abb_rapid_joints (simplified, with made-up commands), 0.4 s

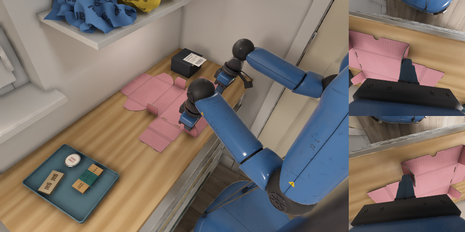R joints -15 -2 105 10 -91 8, 440 -78 52, 14 21 -97, -17 97 19, 0. L joints -11 -11 114 6 -89 22, 403 128 53, 20 -15 -97, -17 97 -18, 0. Torso joints 738. Base. Camera 93 560 674, 45 -51 -73, -70 -71 6
T_ROB_R: MoveAbsJ [-15.4,-2.4,104.6,9.7,-91.0,7.6], v10, fine, tool0;
T_ROB_R: g_MoveTo 0.0;
T_ROB_L: MoveAbsJ [-11.1,-11.4,113.6,6.1,-89.1,22.5], v10, fine, tool0;
T_ROB_L: g_MoveTo 0.0;
Set_torso [737.7];
Set_base [0.0,0.0,0.0];

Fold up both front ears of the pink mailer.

T_ROB_R: MoveAbsJ [-11.9,-2.9,99.2,23.0,-84.9,4.3], v150, fine, tool0;
T_ROB_R: g_MoveTo 0.4;
T_ROB_L: MoveAbsJ [-7.0,-12.7,108.8,19.1,-79.5,18.1], v150, fine, tool0;
Set_base [-0.1,-0.1,0.0];
